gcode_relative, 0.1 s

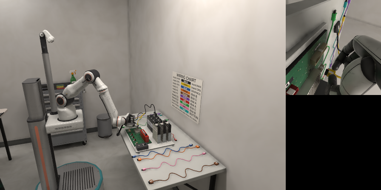R 665 -156 58, 91 3 -41, -5 100 -6, 4, tips 24 49 155, 25 84 157, 9 64 88, -14 62 79, -31 59 72. Base. Camera 197 -1598 814, 33 90 -29, 94 -34 -1

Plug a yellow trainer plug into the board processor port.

G91 G1 X0.0 Y0.0 Z0.0 A0.0 B0.0 C0.0 S0.0
